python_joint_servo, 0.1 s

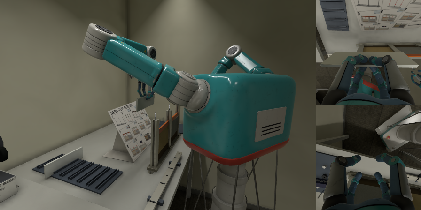R joints 125 45 -138 121 -69 34 152, 382 -197 147, 0 0 -100, -16 99 0, 49, tips 0 -31 123, 32 0 123, 0 31 123, -31 0 123. L joints 116 78 -89 124 -61 86 59, 354 248 346, 0 1 -100, 99 -12 0, 9, tips 0 11 121, 11 0 122, 0 -11 121, -12 0 121. Torso joints 399. Base. Camera -404 637 477, 84 -51 -19, -51 -86 3
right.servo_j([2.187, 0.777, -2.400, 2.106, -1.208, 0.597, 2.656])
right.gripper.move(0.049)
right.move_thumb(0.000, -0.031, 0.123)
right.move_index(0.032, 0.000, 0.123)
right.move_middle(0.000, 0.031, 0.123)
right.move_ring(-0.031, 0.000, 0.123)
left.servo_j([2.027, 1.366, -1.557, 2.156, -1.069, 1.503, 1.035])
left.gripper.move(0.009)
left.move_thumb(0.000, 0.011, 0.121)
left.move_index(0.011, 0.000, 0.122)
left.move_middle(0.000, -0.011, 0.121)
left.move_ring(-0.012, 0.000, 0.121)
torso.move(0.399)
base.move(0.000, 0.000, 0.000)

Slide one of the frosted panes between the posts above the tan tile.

right.servo_j([2.187, 0.778, -2.400, 2.106, -1.208, 0.597, 2.654])
right.move_thumb(0.000, -0.032, 0.123)
left.servo_j([2.071, 1.233, -1.542, 2.157, -1.032, 1.461, 1.168])
left.gripper.move(0.000)
left.move_thumb(0.000, -0.002, 0.113)
left.move_index(-0.014, -0.001, 0.104)
left.move_middle(0.001, 0.012, 0.105)
left.move_ring(0.009, -0.001, 0.107)
